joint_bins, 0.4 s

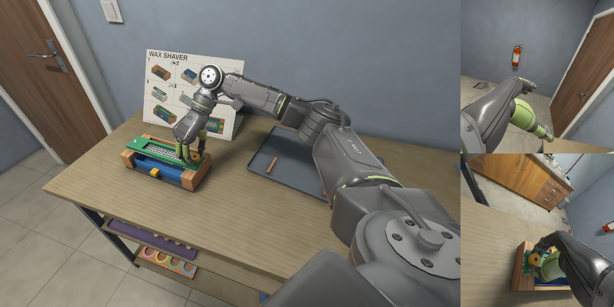R joints 76 45 -67 77 113 -88 -70, 499 -203 100, 0 0 -100, -22 98 0, 21, tips 14 28 124, 24 65 126, 6 64 125, -10 43 56, -22 42 51. L joints 128 60 -73 120 62 -98 123, 462 259 493, 78 -35 -52, -51 -84 -20, 96, tips 15 12 123, 21 -106 124, 4 -106 125, -13 -107 122, -28 -104 102. Torso joints 361. Base. Head -35 43. Camera 90 -46 515, 60 -41 -69, -57 -82 0

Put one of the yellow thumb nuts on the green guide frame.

128 128 128 128 128 128 128 89 127 108 132 129 142 130 128 140 130 128 128 129 128 128 128 128 128 128 128 128 128 128 255 128 128 128 128 128 128 128 128 128 128 128 128 128 128 128 128 128 128 128 128 128
